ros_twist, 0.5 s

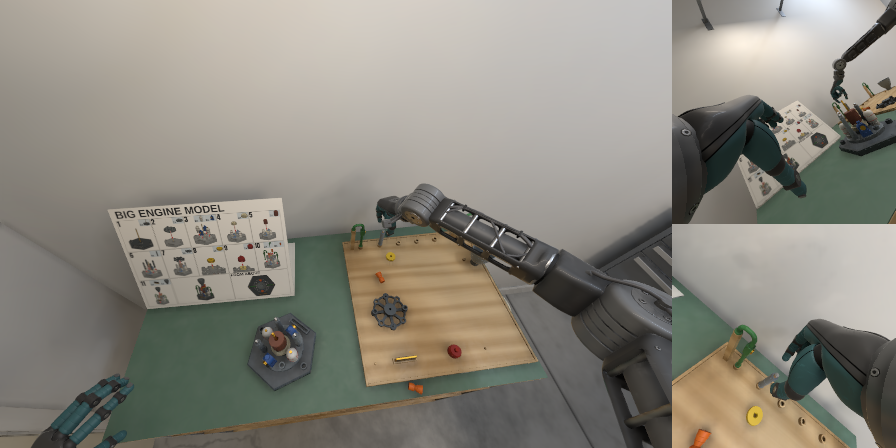R 685 -212 121, 0 0 -100, 98 18 0, 26, tips 15 18 124, 15 75 126, 6 43 74, -10 40 66. L 299 376 150, 64 -42 -64, -55 34 -76, 96, tips 15 12 123, 21 -106 124, 4 -106 125, -13 -107 122. Base. Camera 235 -9 721, 62 -8 -78, -12 -99 0

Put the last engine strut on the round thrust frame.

right_twist: {linear: {x: 0.003, y: -0.005, z: -0.008}, angular: {x: 0.00, y: 0.00, z: -0.02}}
right_gripper: {position: 0.026}
right_thumb: {thumb_x: 0.000, thumb_y: 0.000, thumb_z: 0.000}
right_index: {index_x: 0.000, index_y: 0.000, index_z: 0.000}
right_middle: {middle_x: 0.000, middle_y: 0.000, middle_z: 0.000}
right_ring: {ring_x: 0.000, ring_y: 0.000, ring_z: 0.000}
left_twist: {linear: {x: 0.000, y: 0.000, z: 0.000}, angular: {x: 0.00, y: 0.00, z: 0.00}}
left_gripper: {position: 0.096}
left_thumb: {thumb_x: 0.000, thumb_y: 0.000, thumb_z: 0.000}
left_index: {index_x: 0.000, index_y: 0.000, index_z: 0.000}
left_middle: {middle_x: 0.000, middle_y: 0.000, middle_z: 0.000}
left_ring: {ring_x: 0.000, ring_y: 0.000, ring_z: 0.000}
cmd_vel: {linear: {x: 0.000, y: 0.000}, angular: {z: 0.000}}
